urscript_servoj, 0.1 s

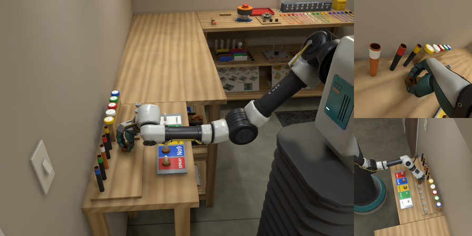R joints 33 8 63 -25 -66 61, 613 -385 40, 16 0 -99, 54 -84 9, 25, tips 14 26 125, 24 65 126, 7 65 125, -10 40 62, -21 39 57. Torso joints 409. Base. Camera 544 519 784, -12 -81 -57, -99 17 -3
servoj([0.5738, 0.1416, 1.1000, -0.4310, -1.1464, 1.0677])
rq_move(189)
set_thumb([0.014, 0.026, 0.125])
set_index([0.024, 0.065, 0.126])
set_middle([0.007, 0.065, 0.125])
set_ring([-0.010, 0.040, 0.062])
set_little([-0.021, 0.039, 0.057])
set_torso([0.409])
set_base([0.000, 0.000, 0.0000])

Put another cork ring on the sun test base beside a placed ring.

servoj([0.4117, 0.2684, 1.3854, -0.2007, -1.1871, 0.8794])
rq_move(228)
set_thumb([0.015, 0.031, 0.124])
set_index([0.023, 0.061, 0.125])
set_middle([0.007, 0.065, 0.126])
set_ring([-0.010, 0.041, 0.061])
set_little([-0.021, 0.040, 0.055])
set_base([0.000, 0.000, 0.0001])
